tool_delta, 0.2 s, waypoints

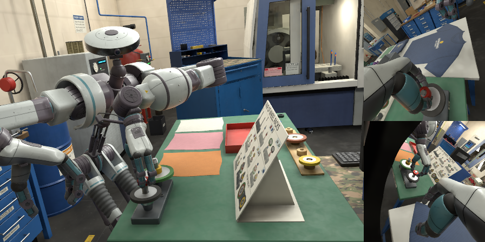R -328 319 581, 0 100 -1, 80 1 60, 58, tips 21 18 154, 30 97 155, 6 97 155. L -171 409 831, -2 100 1, -46 -1 89, 32, tips 22 -30 153, 31 -82 155, 6 -83 154. Base. Camera 546, -3 28 96, 99 11 0

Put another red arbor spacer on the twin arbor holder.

R500500500500500500501t500500500i500500500m500500500 L500500506500500500485t500493499i500504499m500502499 B500500500
